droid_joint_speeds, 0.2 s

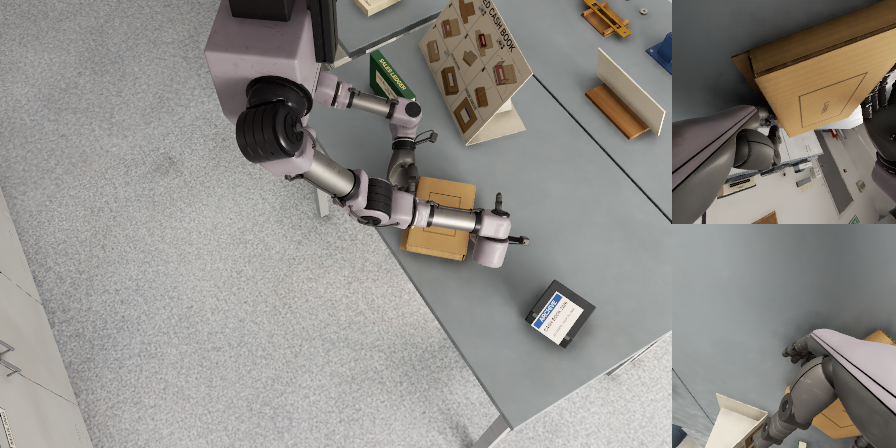R joints 27 -8 50 41 -75 84, 530 -1 77, 4 99 -11, 2 -11 -99, 96, tips 15 -13 123, 26 105 124, 5 106 125, -16 106 121, -39 100 104. L joints -15 -3 90 73 -79 91, 308 3 99, 26 -90 35, 13 39 91, 36, tips 25 -83 93, 29 -130 110, 5 -137 117, -19 -136 106, -44 -122 85. Torso joints 614. Base. Camera 317 -881 1581, -12 46 -88, 99 17 -5

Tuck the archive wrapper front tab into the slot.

[0.00, 0.00, 0.00, 0.00, 0.00, 0.00, 0.00, 0.000, 0.000, 0.000, 0.000, 0.000, 0.000, 0.000, 0.000, 0.000, 0.000, 0.000, 0.000, 0.000, -0.011, 0.006, 0.00, 0.00, 0.00, 0.00, 0.00, 0.00, 0.60, 0.000, 0.000, 0.000, 0.000, 0.000, 0.000, 0.000, 0.000, 0.000, 0.000, 0.000, 0.000, 0.000, 0.000, 0.000, 0.000, 0.000, 0.000, 0.00]
